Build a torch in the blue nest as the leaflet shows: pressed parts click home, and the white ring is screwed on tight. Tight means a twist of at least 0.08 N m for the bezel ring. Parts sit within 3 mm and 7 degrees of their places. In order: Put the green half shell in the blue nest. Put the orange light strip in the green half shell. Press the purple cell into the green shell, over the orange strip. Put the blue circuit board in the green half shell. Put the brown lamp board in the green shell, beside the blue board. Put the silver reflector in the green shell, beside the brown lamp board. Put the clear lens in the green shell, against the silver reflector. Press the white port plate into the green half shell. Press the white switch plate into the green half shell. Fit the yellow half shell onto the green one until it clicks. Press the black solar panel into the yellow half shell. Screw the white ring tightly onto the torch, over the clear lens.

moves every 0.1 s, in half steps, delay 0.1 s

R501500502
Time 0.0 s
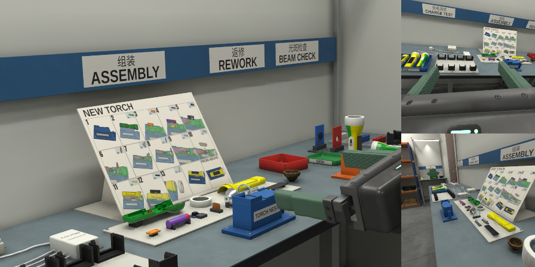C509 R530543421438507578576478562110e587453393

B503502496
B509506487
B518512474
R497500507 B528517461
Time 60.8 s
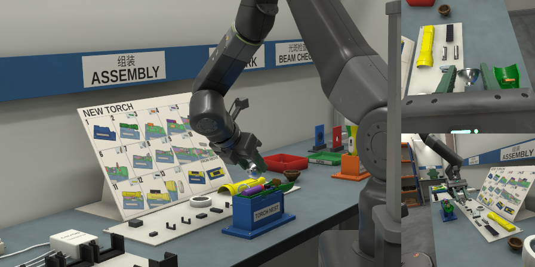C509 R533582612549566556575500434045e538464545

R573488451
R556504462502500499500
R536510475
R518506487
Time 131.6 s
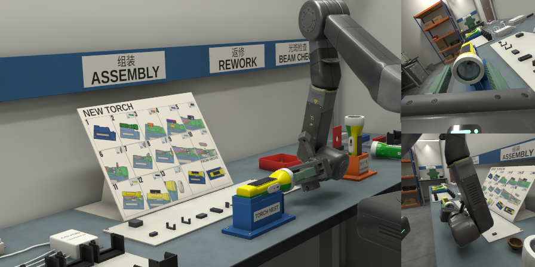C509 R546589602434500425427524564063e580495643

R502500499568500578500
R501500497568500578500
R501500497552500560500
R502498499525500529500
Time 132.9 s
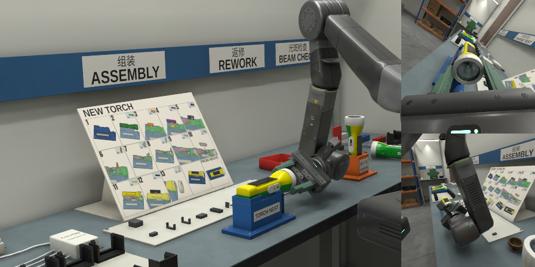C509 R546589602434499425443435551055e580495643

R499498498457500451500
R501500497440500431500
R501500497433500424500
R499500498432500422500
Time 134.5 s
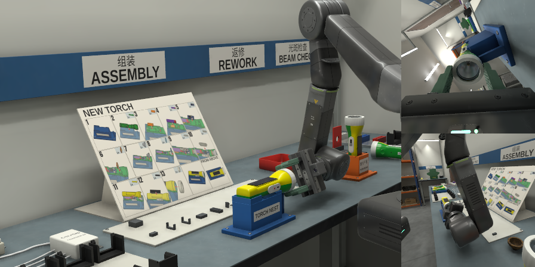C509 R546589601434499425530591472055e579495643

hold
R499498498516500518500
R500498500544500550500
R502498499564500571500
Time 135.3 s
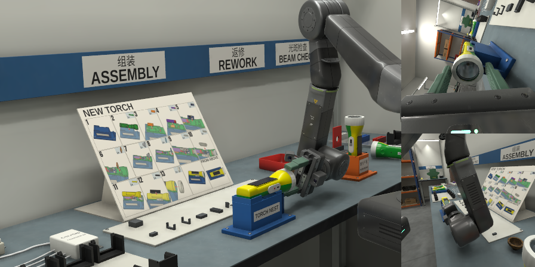C509 R546589601434500425466589530063e579495643

R501498497568500578500
R501498497568500578500
R502500499569502579500
R500500500569502579500
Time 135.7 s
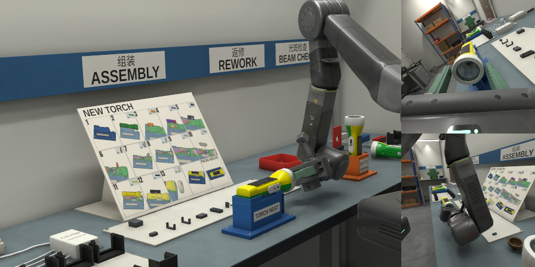C509 R546589601434499425428531563063e579495643

R499500498570500577500
R501498497570500577500
R502498499569500579500
R502500499569500579500
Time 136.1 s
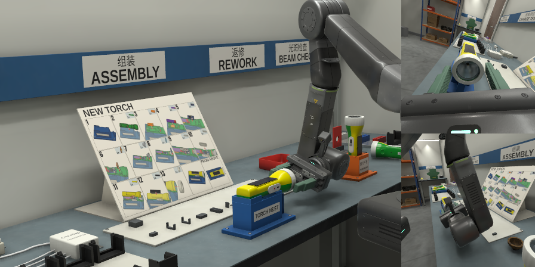C509 R546589601434500425433455559063e579495643

R501500497570500577500
R501498497555500560500
R502498499526500531500
hold
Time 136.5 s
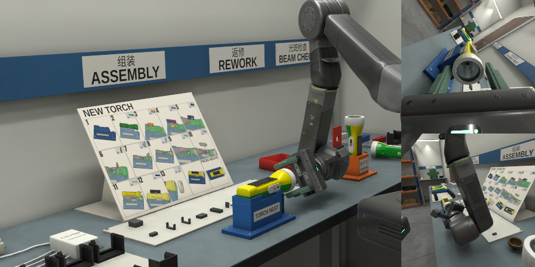C509 R546589601434500425468410529063e579495643

hold
R499500498499500498483
hold
R501498497500500500500
R502498499
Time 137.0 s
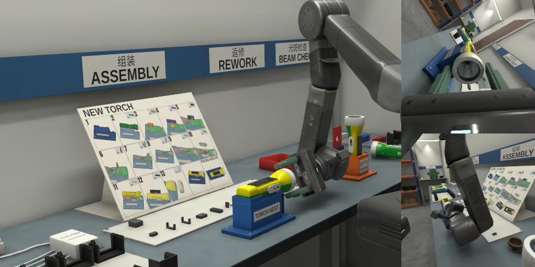C509 R546589601434500425469409528063e579495643

hold
hold
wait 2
R501498497472500468500
R501498497442500435500
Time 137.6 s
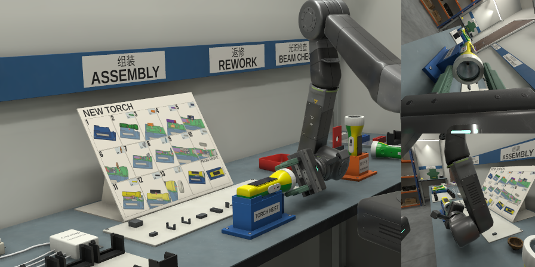C509 R546589601434500425469409528055e579495643

R501500497432500422500
R501500497432500422500
R499498498432500422500
R499498498432500422500
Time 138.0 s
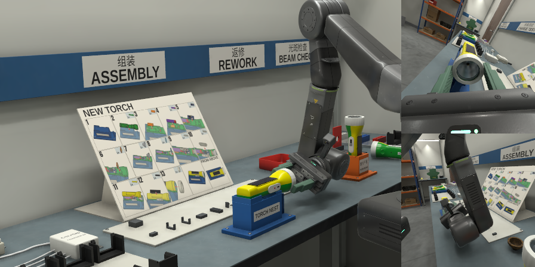C509 R546589601434500425432459560055e579495643

R500500496430500423500
R500500496430500423500
R498500497432500422500
R498500497434498426500
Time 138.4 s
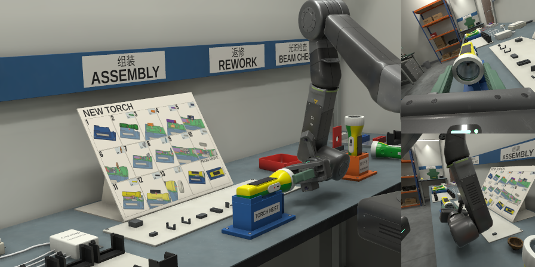C509 R546589601434499425430535562055e579495643

R498502497452500443500
R498504494473500461500
R498506494480502468500
R496508493481502467500
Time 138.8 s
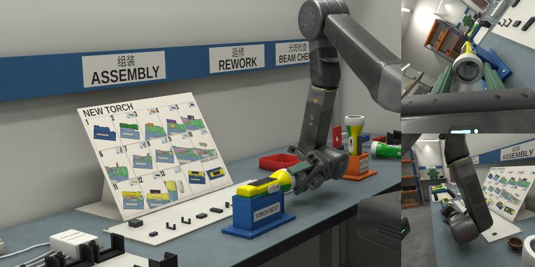C509 R546589601434500425455580540055e579495642

R496508493473500458500
R496508493465500449500
R496508493466502450500
R497508495474502459500
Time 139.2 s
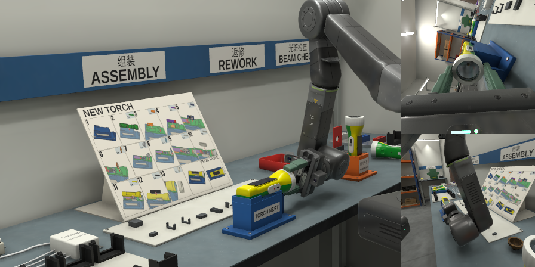C509 R546589601434500425480596518055e579495642

R497508495488500474500
hold
hold
R496508493502500489500
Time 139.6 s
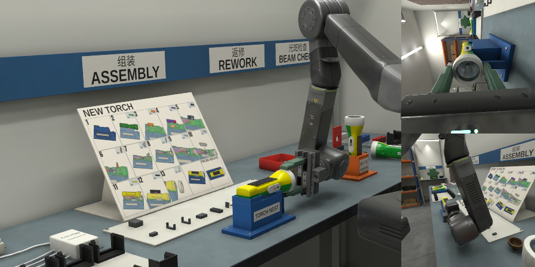C509 R546589601434500425496600504055e579495642

R496508493499500487500
hold
R496508493505500492500
hold
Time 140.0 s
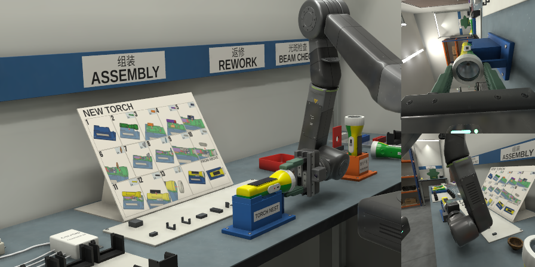C509 R546589601434500425500600501055e579495642

hold
R496508493502500489500
R496508493498500485500
hold
hold
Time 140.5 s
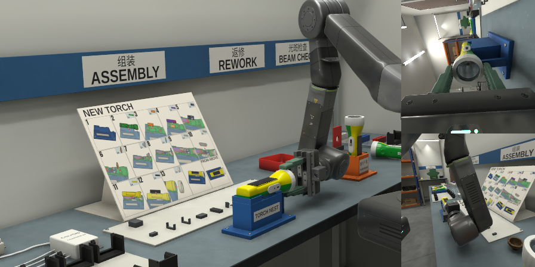C509 R546589601434500425503600497055e579495642

R496508493502500489500
R496508493498500485500
hold
R496510493
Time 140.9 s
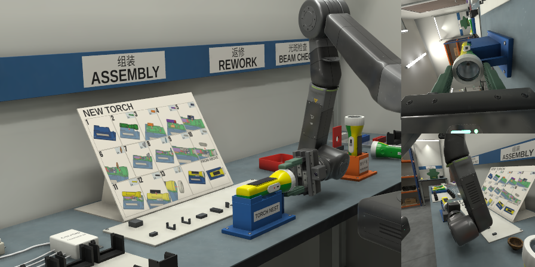C509 R546589601434500425507600494055e579495642

hold
hold
R497508495506500498500
R498504497507500503500
R499502498507500503500
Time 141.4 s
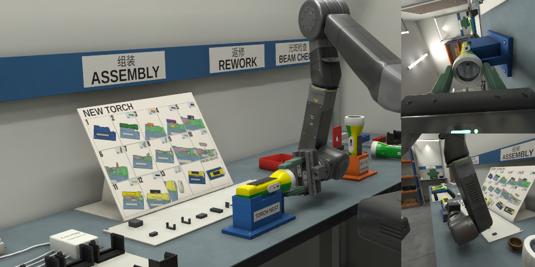C509 R546589601434500425507600494055e579495643

R500500500505500504500
hold
R502500499501500502500
hold
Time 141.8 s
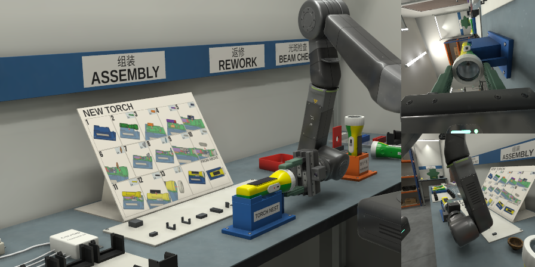C509 R546589601434500425504600496055e579495643

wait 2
R501500497501500502512
hold
R500498500500500500500
hold
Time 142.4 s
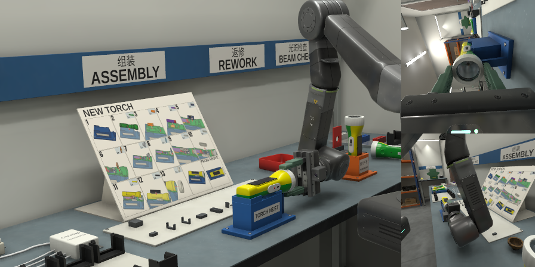C509 R546589601434499425503600496055e579495643

hold
R501500497
hold
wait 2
R508500505
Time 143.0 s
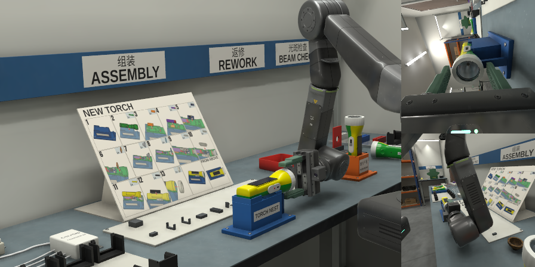C509 R546589601434499425504600496067e579495643

R513500513
R519498519
R520498520502498499500
R514492510509494499500
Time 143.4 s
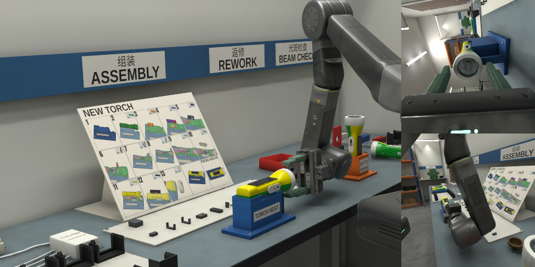C509 R549589604434500425504600496067e582495644

R506486498517488501473
R502478492524482504500
R502474492528480503500
R502472492533478503500
